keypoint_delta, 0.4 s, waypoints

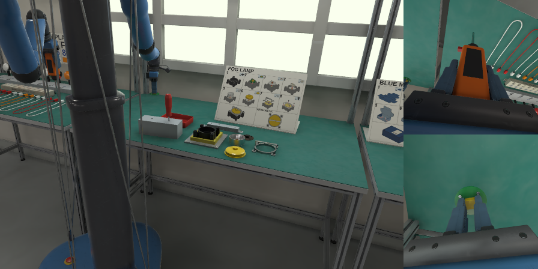R -274 497 1801, -1 100 0, 6 0 -100, 17. L -710 294 1477, 5 96 27, -98 -1 21, 46. Base. Camera 567, 1 40 92, 100 -3 0

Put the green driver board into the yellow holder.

R501465500500499483498499517 L500464500509500499490500503 B500500500
